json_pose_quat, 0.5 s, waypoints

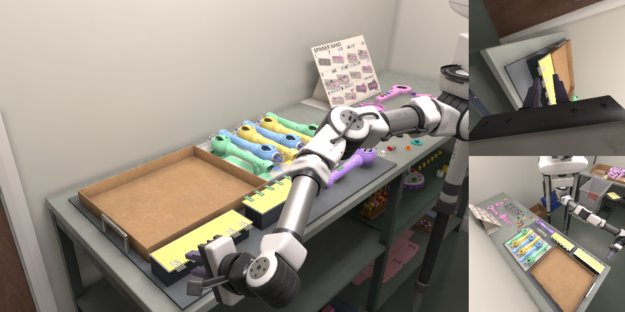R 863 315 111, 61 -65 -44, 31 -32 90, 24. Base. Camera 780 923 663, 1 -89 -46, -100 -1 0
{"arm": {"position": [0.863, 0.315, 0.111], "rotation": [0.491, 0.789, 0.313, 0.193], "gripper": 0.024}, "base": [0.000, 0.000, 0.000]}

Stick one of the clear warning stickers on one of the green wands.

{"arm": {"position": [0.872, 0.306, 0.085], "rotation": [0.502, 0.783, 0.312, 0.197]}}
